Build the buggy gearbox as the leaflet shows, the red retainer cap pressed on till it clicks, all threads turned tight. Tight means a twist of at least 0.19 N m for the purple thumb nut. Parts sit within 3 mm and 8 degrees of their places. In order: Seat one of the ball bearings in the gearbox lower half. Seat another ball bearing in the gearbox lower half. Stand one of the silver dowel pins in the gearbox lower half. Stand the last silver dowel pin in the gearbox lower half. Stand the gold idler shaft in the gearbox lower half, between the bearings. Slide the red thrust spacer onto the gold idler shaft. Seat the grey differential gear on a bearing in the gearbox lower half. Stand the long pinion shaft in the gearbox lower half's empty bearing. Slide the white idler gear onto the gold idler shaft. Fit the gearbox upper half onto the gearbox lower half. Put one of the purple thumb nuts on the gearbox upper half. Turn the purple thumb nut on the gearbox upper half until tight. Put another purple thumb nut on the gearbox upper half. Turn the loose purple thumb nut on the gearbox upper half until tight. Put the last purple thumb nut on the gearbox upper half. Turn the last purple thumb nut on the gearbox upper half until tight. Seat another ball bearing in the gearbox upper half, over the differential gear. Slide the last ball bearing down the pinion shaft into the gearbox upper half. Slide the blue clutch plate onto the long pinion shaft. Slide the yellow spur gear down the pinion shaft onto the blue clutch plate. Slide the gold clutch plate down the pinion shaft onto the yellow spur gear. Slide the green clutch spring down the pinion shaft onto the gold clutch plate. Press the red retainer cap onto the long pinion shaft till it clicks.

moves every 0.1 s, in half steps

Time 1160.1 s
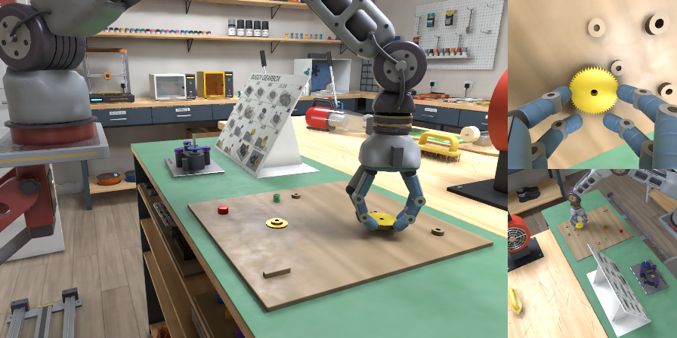C516 R560560397500600497599500490049t518470647i518535646m482520645r482480645e488439421

hold
hold
R500476502
R497448506
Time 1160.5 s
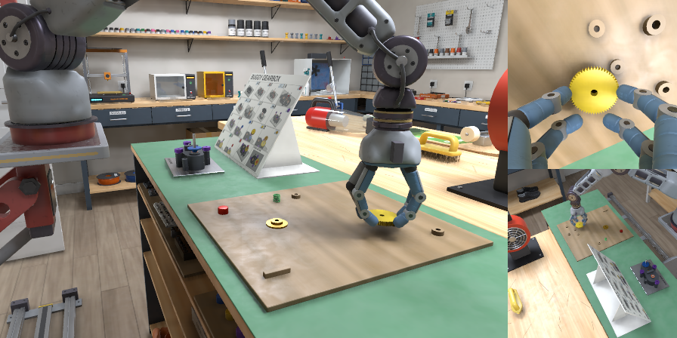C516 R560557397500600497599500490049t518470647i518535646m482520645r482480645e488438421

R482416518
R465404535
R443406559500498500500
R425426581
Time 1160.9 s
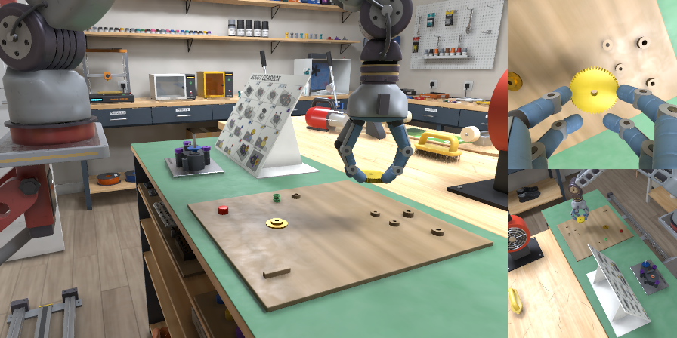C516 R553539404500600496600499490049t518470647i518535646m482520645r482480645e479421426

R410448594
R402468599500498502500
R399486601
R399494603
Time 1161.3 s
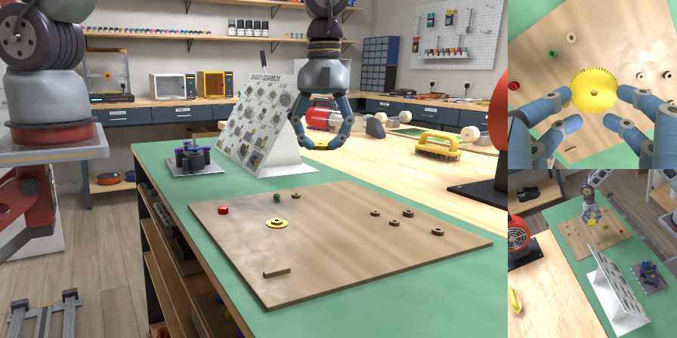C516 R533531425500600496600499492049t518470647i518535646m482520645r482480645e465404438

R401498603502498502500
R401498603
R401500601
R401500603500498500500
